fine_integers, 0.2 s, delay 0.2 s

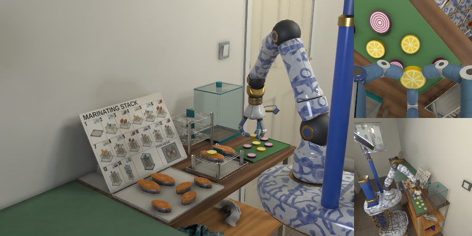R 417 -202 74, 0 -1 -100, -16 99 -1, 33, tips 0 -25 132, 21 12 132, -22 12 132. Base. Camera -463 1278 704, 63 -71 -30, -75 -66 -1
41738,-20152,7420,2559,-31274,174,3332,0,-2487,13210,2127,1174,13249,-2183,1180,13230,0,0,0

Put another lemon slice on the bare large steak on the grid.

42996,-10572,8689,2369,-31226,2,1854,0,-2280,13123,1723,984,13084,-1765,981,13073,21,23,1
